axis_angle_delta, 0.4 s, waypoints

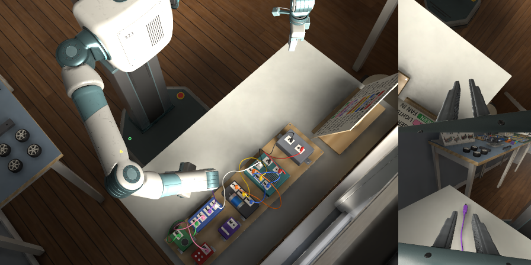R 429 -278 54, -66 -48 -57, -59 81 0, 34. L 426 475 212, 0 0 -100, -71 71 0, 21. Base. Camera 937 -375 1589, -33 21 -92, 68 73 -7

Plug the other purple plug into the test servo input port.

right position: -1.7 -1.1 -0.8; rotation: -0.11 0.14 -0.98 0.8; gripper: 3.0
left position: 0.0 0.0 0.0
base: 0.0 0.0 0.0
